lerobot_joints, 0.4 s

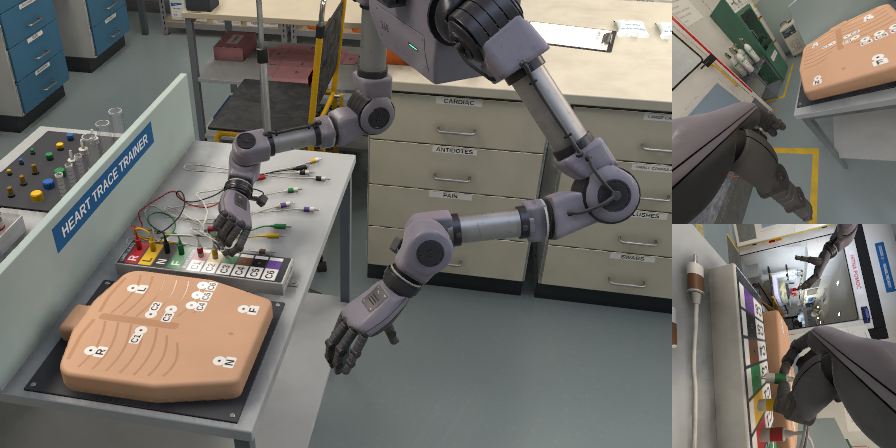R joints -5 -2 94 63 -61 -125, 459 -85 65, 68 27 -69, -10 96 27, 1, tips 15 35 108, 22 56 109, 5 45 63, -12 43 55, -28 40 50. L joints -34 37 124 15 -50 26, 329 383 140, 0 0 -100, -100 0 0, 96, tips 15 12 123, 26 -105 124, 5 -106 125, -16 -106 122, -40 -102 103. Torso joints 616. Base. Camera 736 1254 1044, -32 -77 -56, -92 39 -1
{"right_j1.pos": -4.8, "right_j2.pos": -1.8, "right_j3.pos": 93.7, "right_j4.pos": 62.9, "right_j5.pos": -61.0, "right_j6.pos": -125.1, "right_grip.pos": 1, "right_thumb_x.pos": 15.4, "right_thumb_y.pos": 34.5, "right_thumb_z.pos": 108.0, "right_index_x.pos": 21.7, "right_index_y.pos": 56.4, "right_index_z.pos": 109.1, "right_middle_x.pos": 5.0, "right_middle_y.pos": 44.6, "right_middle_z.pos": 62.7, "right_ring_x.pos": -11.8, "right_ring_y.pos": 42.9, "right_ring_z.pos": 55.3, "right_little_x.pos": -27.7, "right_little_y.pos": 40.1, "right_little_z.pos": 50.4, "left_j1.pos": -34.4, "left_j2.pos": 37.3, "left_j3.pos": 124.1, "left_j4.pos": 14.6, "left_j5.pos": -50.0, "left_j6.pos": 26.3, "left_grip.pos": 100, "left_thumb_x.pos": 15.0, "left_thumb_y.pos": 12.0, "left_thumb_z.pos": 123.1, "left_index_x.pos": 25.9, "left_index_y.pos": -105.4, "left_index_z.pos": 124.4, "left_middle_x.pos": 5.0, "left_middle_y.pos": -106.2, "left_middle_z.pos": 125.3, "left_ring_x.pos": -16.1, "left_ring_y.pos": -106.3, "left_ring_z.pos": 121.7, "left_little_x.pos": -39.7, "left_little_y.pos": -102.0, "left_little_z.pos": 103.2, "t1.pos": 616.0, "forward.pos": 0.0, "left.pos": 0.0, "turn_left.pos": 0.0}

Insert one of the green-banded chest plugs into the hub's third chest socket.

{"right_j1.pos": -6.9, "right_j2.pos": -0.9, "right_j3.pos": 95.7, "right_j4.pos": 63.8, "right_j5.pos": -61.0, "right_j6.pos": -125.1, "right_grip.pos": 0, "right_thumb_x.pos": 17.6, "right_thumb_y.pos": 41.1, "right_thumb_z.pos": 104.5, "right_index_x.pos": 21.2, "right_index_y.pos": 49.9, "right_index_z.pos": 105.6, "right_middle_x.pos": 5.0, "right_middle_y.pos": 44.7, "right_middle_z.pos": 62.6, "right_ring_x.pos": -11.6, "right_ring_y.pos": 42.1, "right_ring_z.pos": 55.9, "right_little_x.pos": -27.4, "right_little_y.pos": 39.6, "right_little_z.pos": 50.9, "left_j1.pos": -34.5, "left_j2.pos": 37.4, "left_j3.pos": 124.2, "left_j4.pos": 14.6, "left_j5.pos": -50.0, "left_j6.pos": 26.4, "left_grip.pos": 100, "left_thumb_x.pos": 15.0, "left_thumb_y.pos": 11.9, "left_thumb_z.pos": 123.1, "left_index_x.pos": 25.9, "left_index_y.pos": -105.4, "left_index_z.pos": 124.4, "left_middle_x.pos": 5.0, "left_middle_y.pos": -106.2, "left_middle_z.pos": 125.3, "left_ring_x.pos": -16.1, "left_ring_y.pos": -106.3, "left_ring_z.pos": 121.7, "left_little_x.pos": -39.7, "left_little_y.pos": -102.0, "left_little_z.pos": 103.2, "t1.pos": 616.0, "forward.pos": -0.1, "left.pos": -0.1, "turn_left.pos": 0.0}
